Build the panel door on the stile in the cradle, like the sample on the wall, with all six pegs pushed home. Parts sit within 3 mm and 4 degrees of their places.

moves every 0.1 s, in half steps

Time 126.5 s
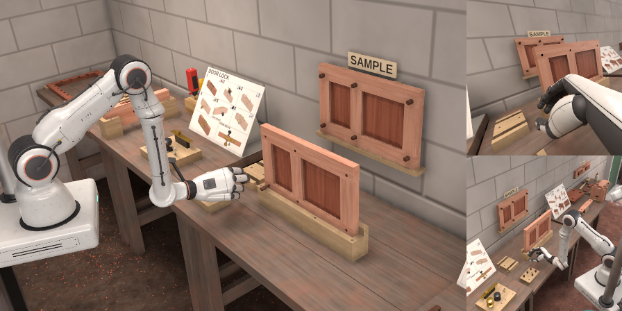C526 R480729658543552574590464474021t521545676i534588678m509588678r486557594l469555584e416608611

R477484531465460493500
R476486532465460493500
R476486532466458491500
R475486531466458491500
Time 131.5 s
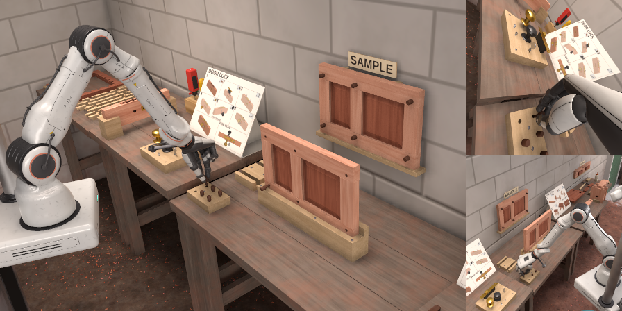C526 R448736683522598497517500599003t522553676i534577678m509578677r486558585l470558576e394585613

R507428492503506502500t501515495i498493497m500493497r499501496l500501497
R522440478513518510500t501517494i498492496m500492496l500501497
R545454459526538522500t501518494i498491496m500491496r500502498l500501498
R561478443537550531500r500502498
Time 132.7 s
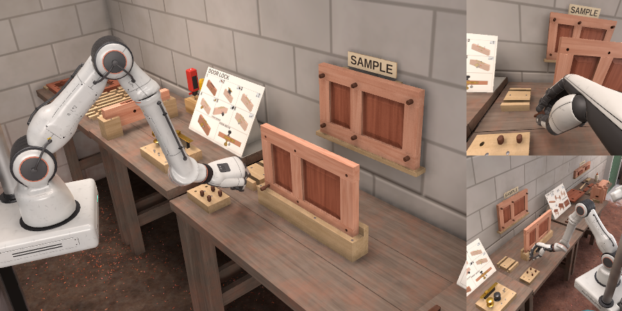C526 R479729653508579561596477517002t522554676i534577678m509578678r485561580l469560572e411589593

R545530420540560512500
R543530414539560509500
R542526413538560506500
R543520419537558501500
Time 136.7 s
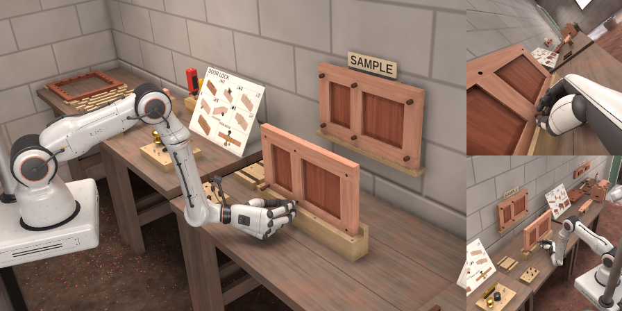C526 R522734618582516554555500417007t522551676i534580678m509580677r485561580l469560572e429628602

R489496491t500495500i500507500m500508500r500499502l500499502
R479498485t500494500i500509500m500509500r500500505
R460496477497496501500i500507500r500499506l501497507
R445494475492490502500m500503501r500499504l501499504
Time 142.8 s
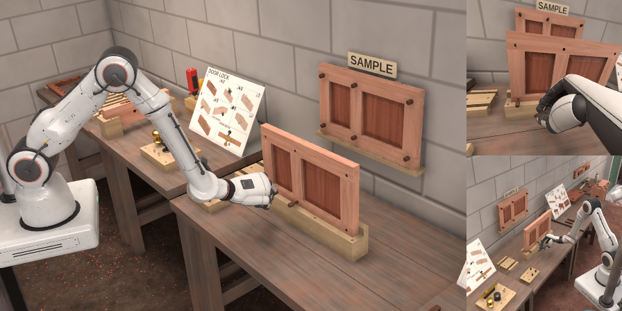C526 R501729621516580559597476506001t523556676i534578677m508580678r486561579l469560572e417593576

R569528383539558504500
R568524384540558503500
R570520388540556498500
R571516391542554492500
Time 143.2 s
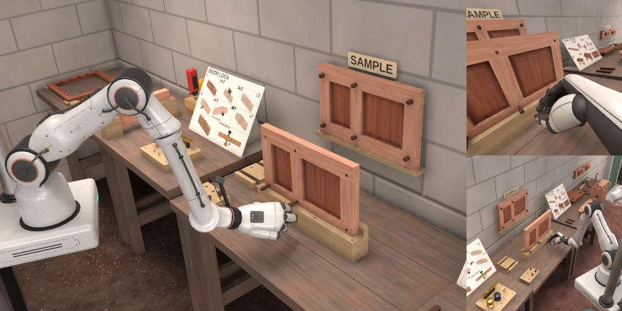C526 R518733598541560569591483461001t523556676i534578677m508580678r486561579l469560572e425605566

R573514392544554489500t499518493
R572510394545554487500
R570508400542552483500
R567508414539546481500
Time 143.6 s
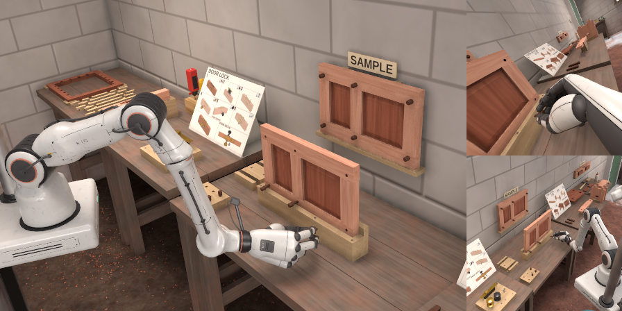C526 R535733576570532564569494428001t522556676i534578677m508580678r486561579l469560572e432620560

R562508434533538482500
R558506464524528486500
R551504495514518492500
R536500510
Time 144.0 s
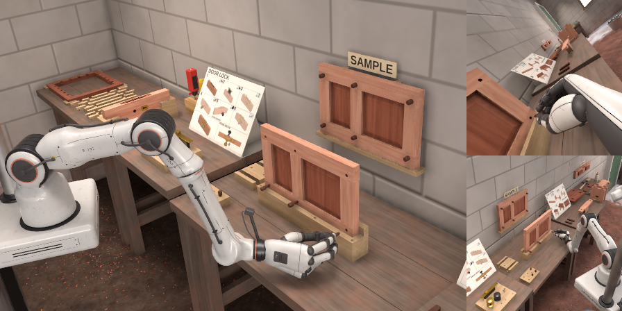C526 R548734569581515556557501418001t522556676i534578677m508580678r486561579l469560572e435633562

R519500511501506498500
hold
hold
hold
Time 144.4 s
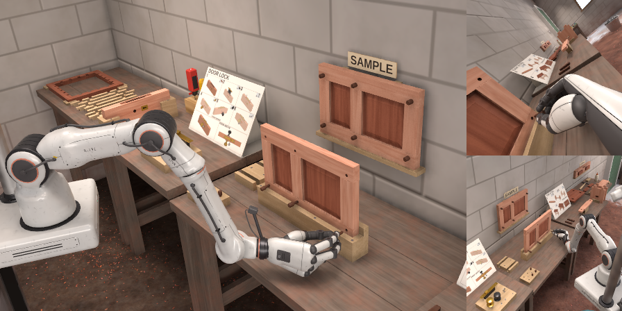C526 R550734570582515555555501417001t522556676i534578677m508580678r486561579l469560572e436634565

R501496505
R506494510500498500500
R507496511
R508500507
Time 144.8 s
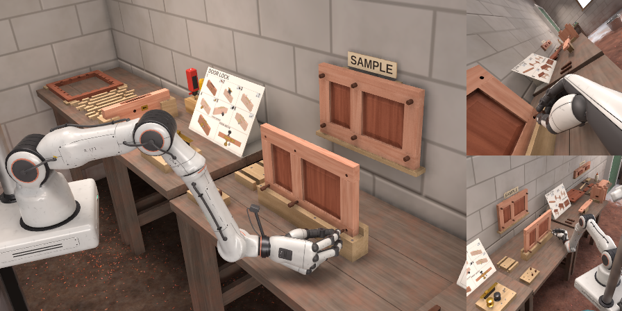C526 R551733572582515555556501417001t522556676i534578677m508580678r486561579l469560572e436634565

R507504504
R508502502
R507502504
R507500504
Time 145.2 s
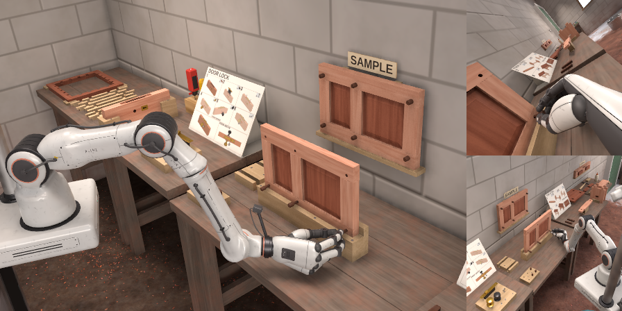C526 R553734573582515555556501417001t522556676i534578677m508580678r486561579l469560572e436636566

R507498504
R506496506
R508496510
R511496509
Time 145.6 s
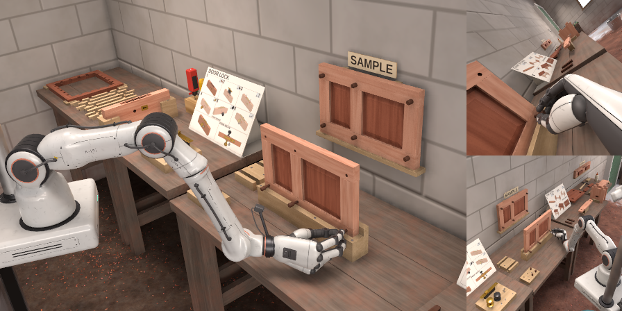C526 R554735573582515555556501417001t522556676i534578677m508580678r486561579l469560572e436637566

R509496508
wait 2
Rt499509497i499496498m500494497
R504496505t500501500i500499500m500499500
R502496504t500499500i500501500m500501500
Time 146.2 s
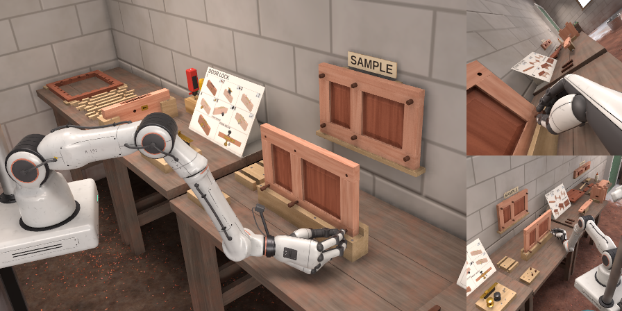C526 R555735573582515555556501417002t522555676i534578677m508580677r486561579l469560572e436637567

R501496503t500499499i500502500m500502500
R498496503t500499500i500503500m500503501
R494496499t500498500i500503500m500504501
R490496494t500493500i500507500m500509501r500497504l501498504
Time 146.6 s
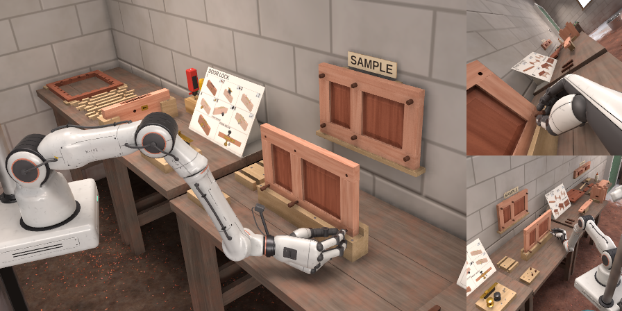C526 R554734574582515555556501417007t522553676i534581677m508581677r486561579l469560572e436637567

R479496488i499508500m501509500r500496505l500498504
R461496479498496499500t499494500i499505500m501504500r500497509l501497508
R442494480493492500500t499497501i500501501r500499506l500499505
R425488509475478499500l501500505
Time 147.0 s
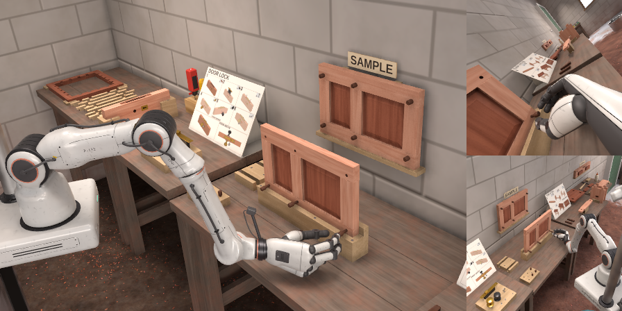C526 R546734570581517557558499418022t521545676i533588678m509589678r486557588l469556580e436633563

R413480549459462499500r500500503l501500502
R411476580450452498500r500500503l501500502
R416474597446446496500r500500503l500500502
R419476603447444495500r500500503l500500502
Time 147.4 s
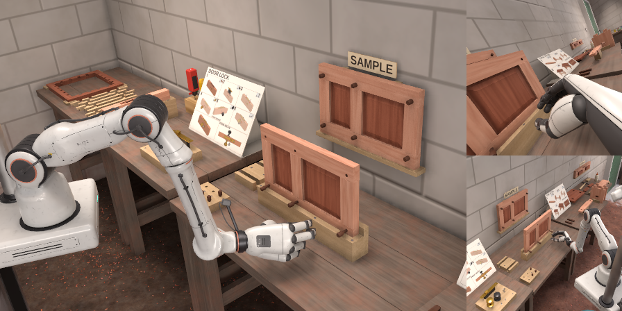C526 R527731586561539569579474445022t521545677i534588678m509589678r486557592l469557582e432620560

R417476607447444495500l500499502
R416478608448446493500
R415478610448446493500l501499501
R413480609448444493500
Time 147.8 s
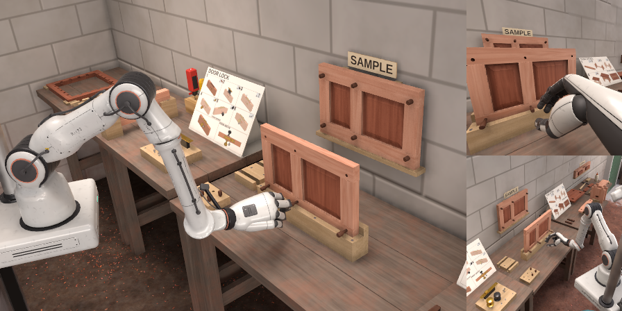C526 R508728608536564567590457492022t521545677i534588678m509589678r486557594l469556584e425605565

R410482610449444491500
R409484609449444491500
R407486608450444490500
R403488606449444489500
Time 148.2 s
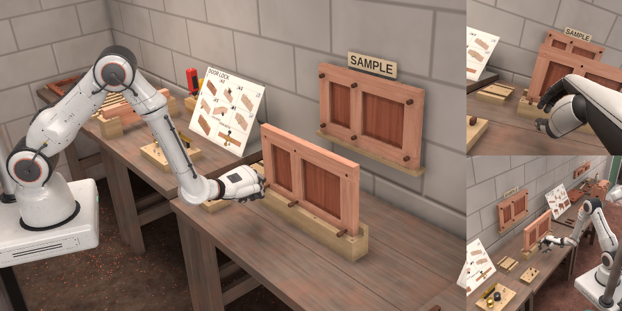C526 R488726631518585549580458544022t521545677i534588678m509589678r486557594l470555585e415590577

R398492603449446489500
R395494603450446487500
R393500600453444486500
R395506592455446485500
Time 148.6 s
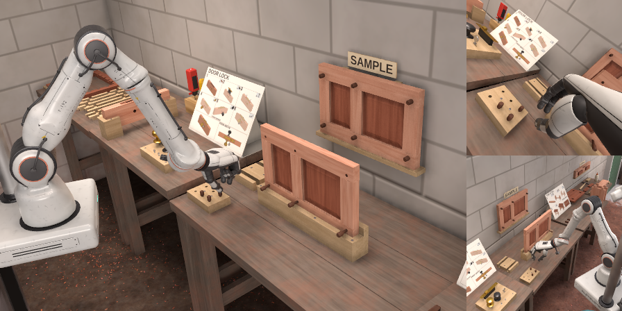C526 R466726652513597519550476583022t521545677i534588678m509589678r486557594l470555585e400580591

R402514580458452485500
R414526568466458487500
R433534551476468490500
R459542527487480495500
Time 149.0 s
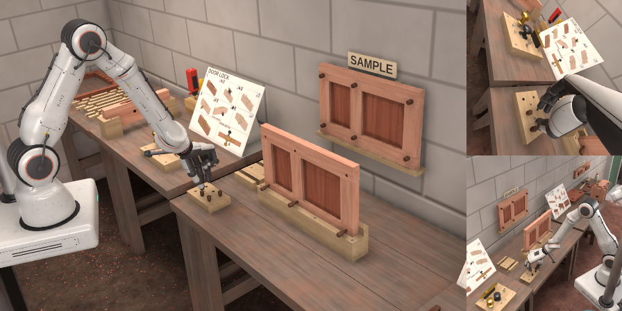C526 R448732665521598498521498598022t521545677i534588678m509589678r486557594l470555585e392578602

R482542510497492498500
R496538500500498500500
R499528497
R499518497
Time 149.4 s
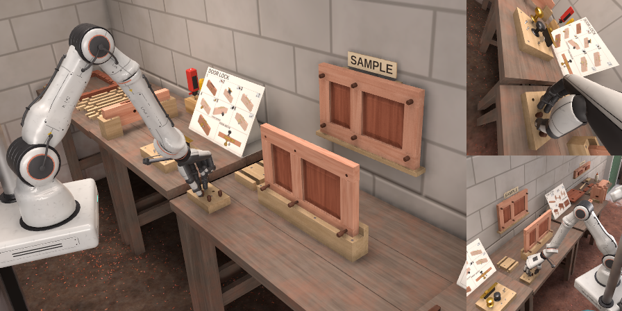C526 R446740667522598496517501599022t521545677i534588678m509589678r486557594l470555585e396583607

R499510497
hold
R499500497
Ri500501500
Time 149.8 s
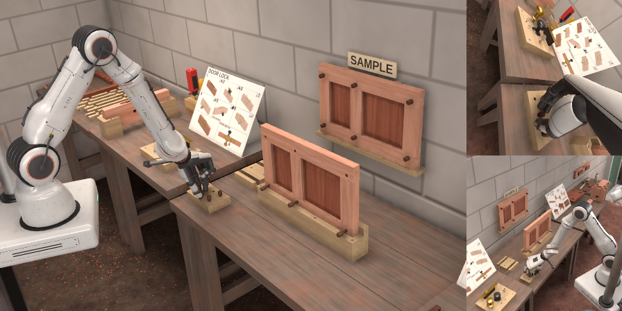C526 R446742667522598496517500599022t521545677i534588678m509589678r486557594l470555585e397584608

hold
Rt500504500i500497500m500497500
Rt500506500i500495500m500495500
Ri500494500m500495500
Rt500505500i500494500m500495500
Rt500505500i500494500m500495500
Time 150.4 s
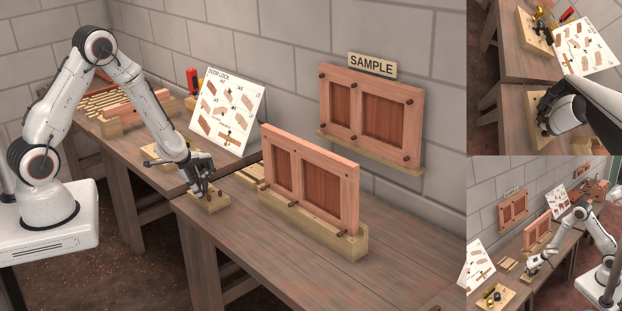C526 R446742667522598496517500599010t521551677i534582678m509583678r486557594l470555585e397584608

Rt500505500i500494500m500495500
Rt500500499i499493500m500499500
Rt500506498i499497499m499498499
Rt501514495i498495497m499494497r500500497l500501497
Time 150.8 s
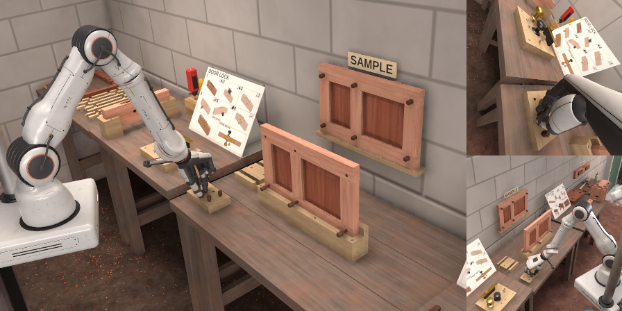C526 R446742667522598496517500599006t521551677i534577679m509581678r486557594l470555585e397584608

Rt502522493i498492496m499491496r500500496l501500496
R499498497t502519494r500500496l501501496
R499490497t501514495i498493497m500492496r500500496l501501496
R500480500t501512496r500500496
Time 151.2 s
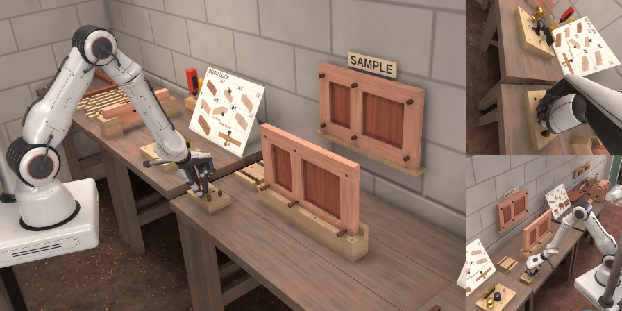C526 R446741666522598496517500599002t522556676i534577678m509581678r486557589l470557580e397584608

R500460500r500501496l500501497
R501442498t501513496r500501496l500501497
R502424497503504502500t501515495m499491496r500501496l500501497
R506414494509510505500t501517494i498492497m499490495r499501496l500501497
